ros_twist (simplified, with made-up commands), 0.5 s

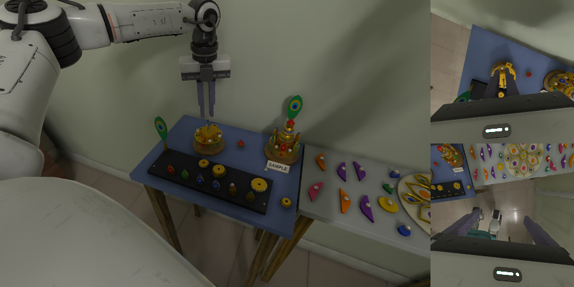R 404 -174 362, 0 0 -100, 0 -100 0, 128. L 525 394 94, 1 0 -100, 72 -69 0, 16. Base. Head 38 43. Camera 135 52 437, 58 46 -68, 62 -78 0

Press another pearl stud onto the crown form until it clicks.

right_twist: {linear: {x: 0.000, y: 0.000, z: 0.000}, angular: {x: 0.00, y: 0.00, z: 0.00}}
right_gripper: {position: 0.128}
left_twist: {linear: {x: -0.009, y: -0.174, z: 0.029}, angular: {x: -0.01, y: 0.00, z: -0.50}}
left_gripper: {position: 0.019}
cmd_vel: {linear: {x: 0.000, y: 0.000}, angular: {z: 0.000}}
head: {pan: 0.00, tilt: 0.00}
